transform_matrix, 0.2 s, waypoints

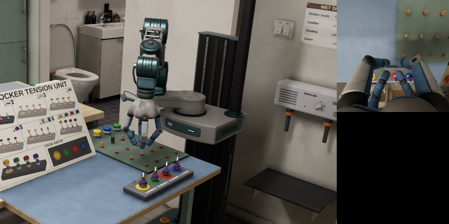R 551 131 120, 1 0 -100, -70 72 -1, 29, tips 0 -24 157, 24 0 158, 0 24 157, -24 0 158. Base. Camera 1753 1059 722, -78 -54 -31, -59 80 9
matrix: -0.717 -0.697 0.009 0.551 -0.697 0.717 0.000 0.131 -0.007 -0.006 -1.000 0.120; gripper: 0.029; thumb: 0.000 -0.024 0.157; index: 0.024 0.000 0.158; middle: 0.000 0.024 0.157; ring: -0.024 0.000 0.158
base: 0.000 0.000 0.000

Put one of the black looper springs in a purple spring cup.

matrix: -0.717 -0.697 0.002 0.528 -0.697 0.717 -0.003 0.082 0.001 -0.003 -1.000 0.120; index: 0.025 0.000 0.158; ring: -0.025 0.000 0.158
